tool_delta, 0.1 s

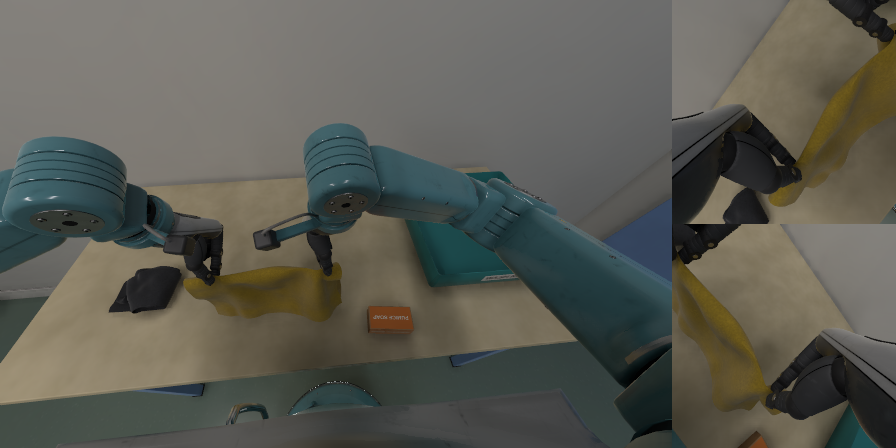R -20 354 199, 12 94 -32, -31 34 89, 0, tips 15 34 125, 17 50 125, 6 45 63. L -214 354 180, -4 94 -34, -12 -34 -93, 0, tips 15 -37 125, 17 -51 126, 6 -45 63. Base. Head -5 51. Camera 1345, 0 77 63, 100 0 0

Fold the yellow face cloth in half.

R498514516500500500500t504534485i506468482m500500500 L498486516t504467484i507532482m500500500 B500500500
